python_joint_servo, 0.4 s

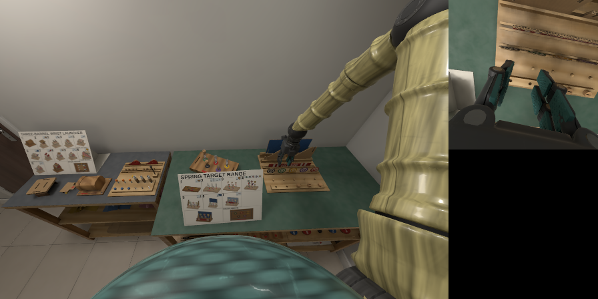R joints 130 23 -3 107 -32 -24 19, 681 -409 980, 0 0 -100, -16 -99 0, 42. Torso joints 815. Base. Camera 131 -8 1665, 70 -5 -71, -8 -100 0
arm.servo_j([2.264, 0.398, -0.052, 1.863, -0.554, -0.411, 0.333])
arm.gripper.move(0.042)
torso.move(0.815)
base.move(0.000, 0.000, 0.000)

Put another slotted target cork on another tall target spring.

arm.servo_j([2.236, 0.522, -0.128, 1.858, -0.641, -0.357, 0.206])
